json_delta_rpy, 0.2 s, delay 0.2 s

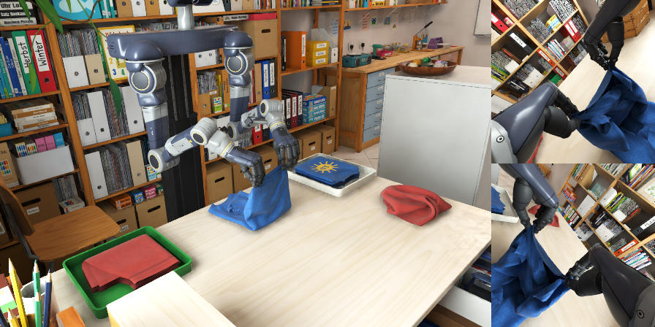R 486 -76 191, 19 14 -97, 80 56 23, 0, tips 17 38 125, 22 50 126, 6 48 125, -13 48 121, -28 49 109. L 467 77 190, 22 -10 -97, -88 41 -24, 0, tips 14 -33 124, 20 -48 125, 4 -47 125, -13 -47 122, -28 -49 109. Base. Camera 1299 -831 717, -70 61 -38, 67 74 -5

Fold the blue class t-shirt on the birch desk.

{"right": {"position": {"x": 16.4, "y": 1.9, "z": -15.9}, "rotation": {"roll": -0.7, "pitch": 1.7, "yaw": 0.1}}, "left": {"position": {"x": 16.5, "y": 1.1, "z": -16.1}, "rotation": {"roll": 0.4, "pitch": 1.7, "yaw": -0.4}}}
